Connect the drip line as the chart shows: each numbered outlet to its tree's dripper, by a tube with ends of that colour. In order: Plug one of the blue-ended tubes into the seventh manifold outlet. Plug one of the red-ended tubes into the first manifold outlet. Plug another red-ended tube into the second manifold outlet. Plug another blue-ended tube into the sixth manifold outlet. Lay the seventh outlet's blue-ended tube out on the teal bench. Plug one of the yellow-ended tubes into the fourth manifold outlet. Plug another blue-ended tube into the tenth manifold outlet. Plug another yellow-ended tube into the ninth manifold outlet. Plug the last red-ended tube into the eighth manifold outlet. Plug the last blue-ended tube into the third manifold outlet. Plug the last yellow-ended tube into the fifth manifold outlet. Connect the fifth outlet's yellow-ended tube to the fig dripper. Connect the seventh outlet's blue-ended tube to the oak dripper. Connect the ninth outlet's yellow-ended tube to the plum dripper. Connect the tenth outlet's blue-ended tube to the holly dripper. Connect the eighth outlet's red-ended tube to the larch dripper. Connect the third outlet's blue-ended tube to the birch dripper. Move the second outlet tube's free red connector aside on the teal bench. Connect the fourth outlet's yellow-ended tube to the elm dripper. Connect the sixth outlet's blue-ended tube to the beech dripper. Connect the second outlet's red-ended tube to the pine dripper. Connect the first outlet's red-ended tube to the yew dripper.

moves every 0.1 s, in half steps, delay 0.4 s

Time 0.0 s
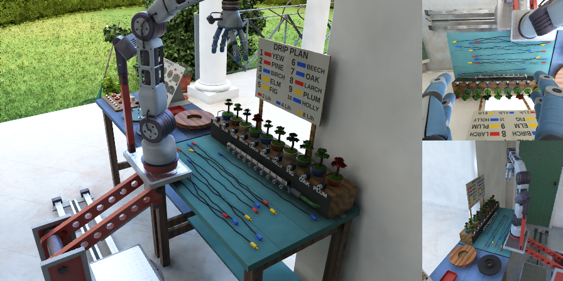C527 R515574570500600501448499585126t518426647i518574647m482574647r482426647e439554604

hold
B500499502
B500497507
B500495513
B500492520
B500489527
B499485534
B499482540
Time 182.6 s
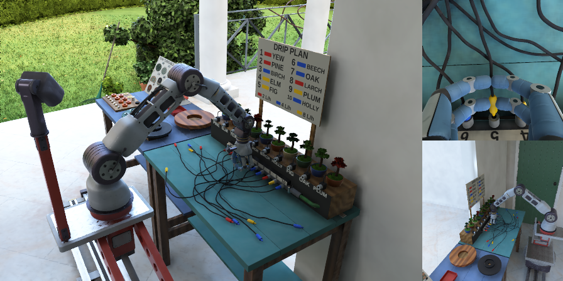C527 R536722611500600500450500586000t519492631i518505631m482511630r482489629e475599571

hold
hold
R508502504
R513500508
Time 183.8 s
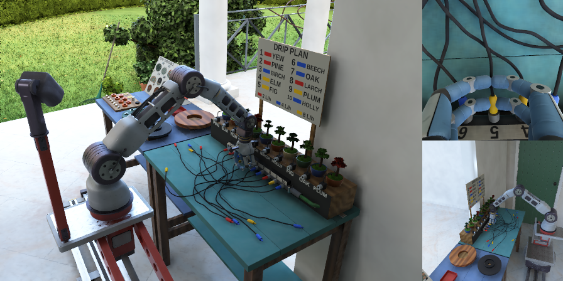C527 R539722612500600500450500586000t519492631i518505631m482511630r482489629e476601572

R499502498m500477484
hold
R499502498
hold
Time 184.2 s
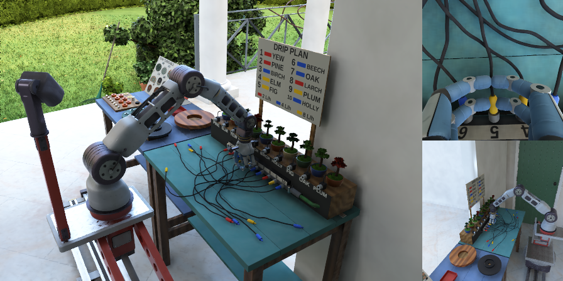C527 R539722612501600500450500586000t519492631i518505631m482511630r482489629e476600572

hold
R501502502
R504500502
R508500504
R509498506500502500500i500476481
hold
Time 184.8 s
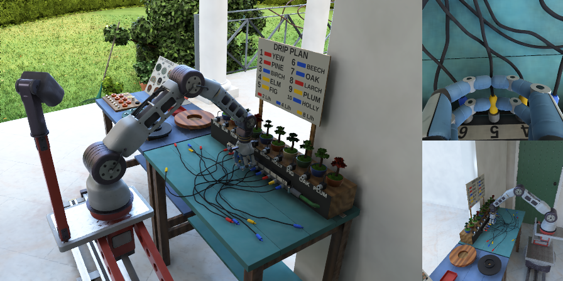C527 R539722612501600500450500586000t519492631i518505631m482511630r482489629e476600572

Rt500516488
hold
hold
R505500504
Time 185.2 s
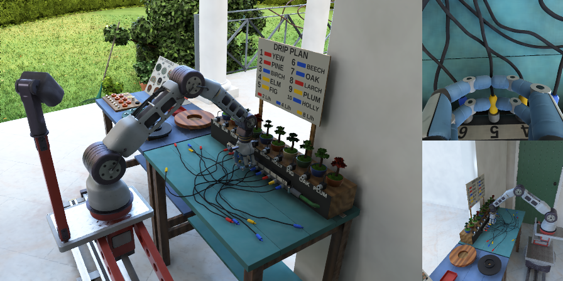C527 R539722612500600500450500587000t519492631i518505631m482511630r482489629e476601572

R501500502
hold
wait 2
Rt500511492i500484487m500483489r500516490
Rt500500497i500499495m500495496r500504497
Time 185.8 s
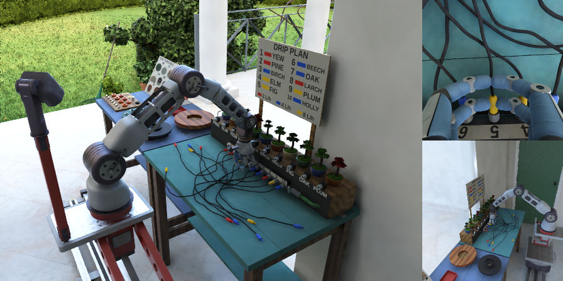C527 R539722612500600500450500587000t519492631i518505631m482511630r482489629e476600572

Rt500493499i500510499m500504500r500495501
Rt500492500i500511500m500506501r500494501
Rt500492502i500511502m500507502r500494502
Rt500497501i500505501r500494502
Rm500507501r500494502
R500502500m500507502r500494502
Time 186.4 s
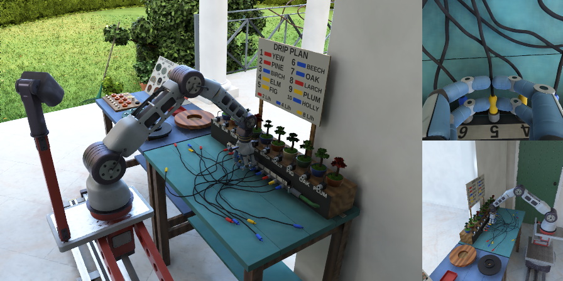C527 R539722612500600500450500587005t519488629i518509629m482512629r482488629e476601572

Rm500507502r500493502
Rm500507502
Rm500507502
Rm500508503r500493503
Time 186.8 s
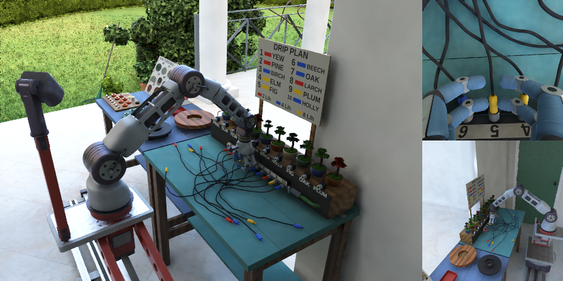C527 R539721612500600500450500587018t519483631i518517630m482514629r482486630e476601572

hold
hold
R500500500498498504500m500508503
R500498500496496508500
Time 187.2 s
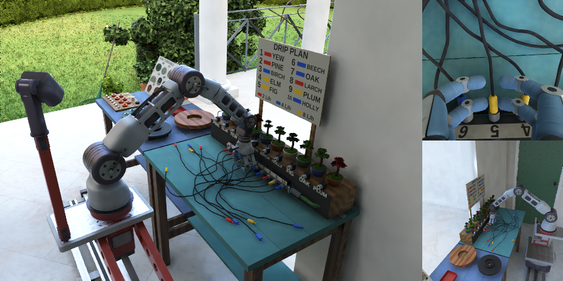C527 R539721612500600500450500587018t519483631i518517630m482515629r482485630e476600572

R497498500494496509500r500494502
R497498500496498508500
hold
Rm500503501r500497501
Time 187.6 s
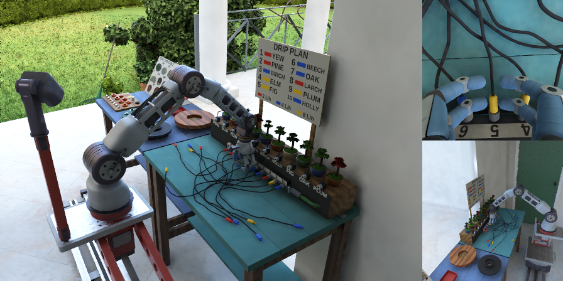C527 R539721612499600499450500586018t519483631i518517630m482516631r482483631e476601572

R499502498498498501500r500498501
Rm500501501r500499501
Rm500500501r500499500
Rm500499500r500500499
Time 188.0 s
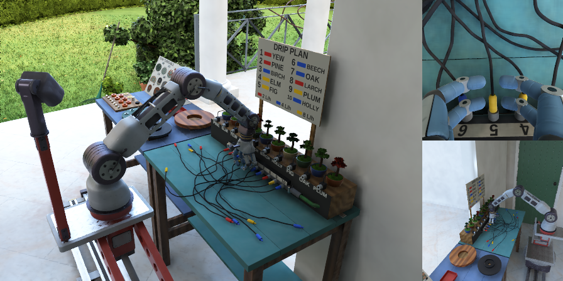C527 R538720612495600497449500586018t519483631i518517630m482520632r482481632e477602573

Rt500501500i500498500m500498499r500502499
Rt500504500i500495500m500494498r500506499
Rm500493499
Rt500504500i500495500r500505500
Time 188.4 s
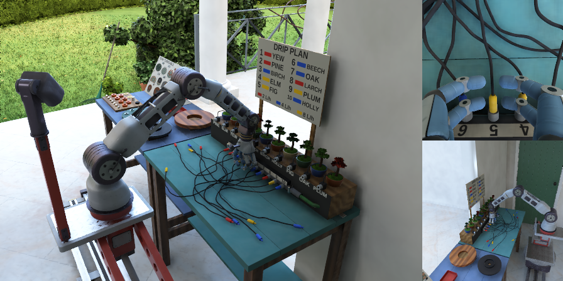C527 R538720612495600497448500585018t519483631i518517630m482520632r482481632e477602573

Rt500503500i500495500m500495500r500505500
Rt500503500i500495500m500495500r500505500
Rt500503500i500495500m500495500r500505500
Rt500504500i500495500m500500499r500500499
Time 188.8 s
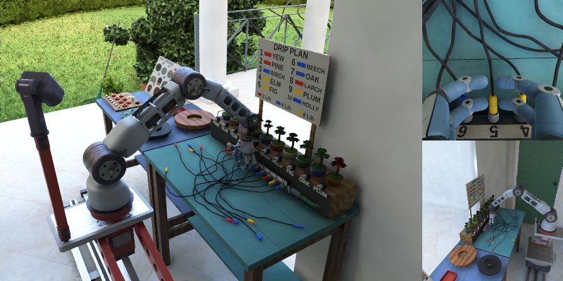C527 R538721612494600496448500585010t519487631i518513630m482515631r482486631e477603573

Rt500504500r500500499
Rt500504500
Rt500500499i500498499m500496499r500503499
Rt500501498i500496497m500495498r500504498
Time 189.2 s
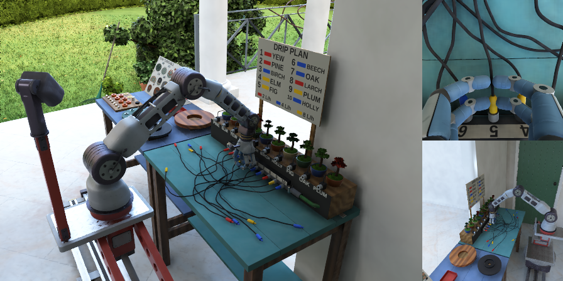C527 R538720612494600496448500585001t519490631i518507631m482512632r482489632e477603573

Rt500503497i500493496m500492497r500507497
Ri500493496m500492496r500508496
Rt500504498i500493496m500492496r500508496
Rt500505497i500493496m500491495r500509495
R500500500502500499500t500502499i500498499m500496498r500504498
R500502500504500495500t500501499
R500504500504500492500t500500499
R500504500504500492500t500503498i500494496m500492496r500508496
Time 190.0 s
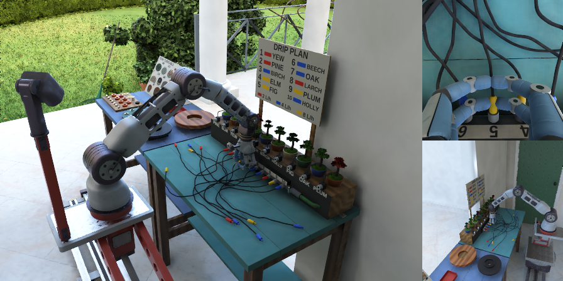C527 R538721612494600496448500585000t519492630i518504630m482511631r482489631e477603573

R502502503504500495500t500507496i500489493m500487493r500513493
R506502505t500508495i500489492m500486492r500514492
R510502507t500508495i500488493
R510500507i500488492m500485491r500515491
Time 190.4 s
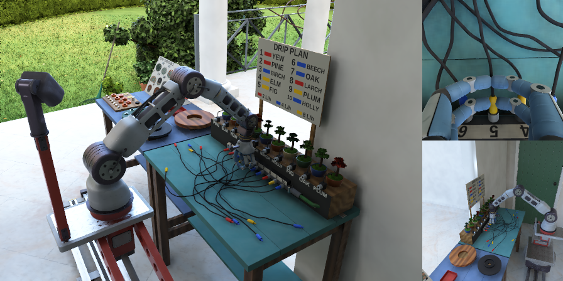C527 R538721612498600498448500585000t519492630i518505630m482511631r482489631e476601572

R510500507t500509495i500487492m500484491r500516491
Rt500509494i500486491m500484490
Rt500510494i500485490m500483489r500517490
Rm500482488r500518489
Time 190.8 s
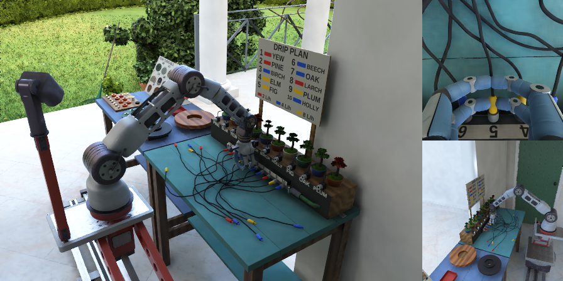C527 R538721612500600500448500585000t519493630i518504629m482511631r482489630e476601572

Rt499510493i500484489r500519489
R506498505t499511492i500483488m500481487r500519488
R504498502m500480487r500520487
R501500502t500512492i500482487m500479486r500521487
R499500498i500481486r500521486
Rt501513491m500478485r500522486
Ri500480485m500477484r500523485
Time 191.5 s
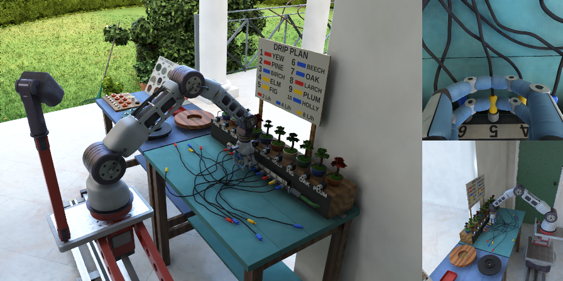C527 R539721612500600500448500585000t518493629i518504629m482511631r482489630e476601572

Rt500513490i500479484m500476483r500523484
Rt500514490
hold
Rt500508494i500487490m500483488r500517489
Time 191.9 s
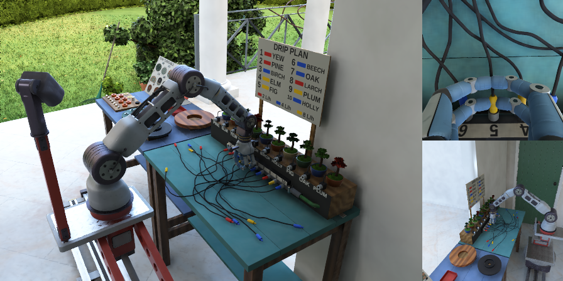C527 R539721612500600500448500585000t519494629i518504629m482511631r482489630e476600572

Rt500497499i500502498m500496496r500503497
Rt500489501i500514501m500506499r500493500
Rt500489502i500516502m500508500r500491501
Rm500508501r500491502
Ri500506501m500507502r500495501
Ri500501500m500506501r500496501
Rm500505501r500496501
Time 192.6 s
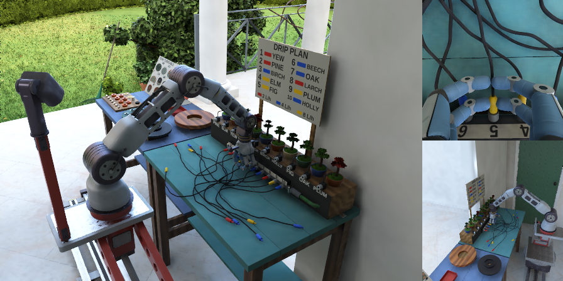C527 R538721612500600500448500585007t519487630i518510629m482513629r482487630e476600572

hold
R500500500r500496501
R497490500r500496501
R490474497m500502502
R474456495501494502500m500499501r500499500
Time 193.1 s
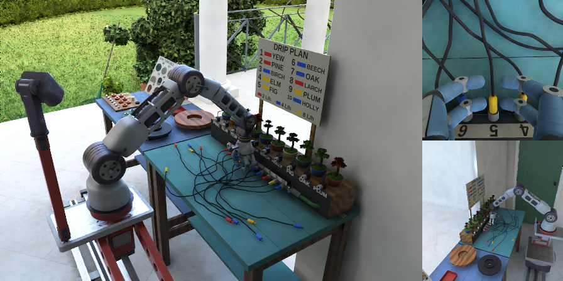C527 R538721612500600500448500585021t519482631i518519631m482519630r482483630e476600572

R451448491501488502500m500497500r500502500
R422466493504476502500m500497499
R399494495505468504500
R392508495505464506500
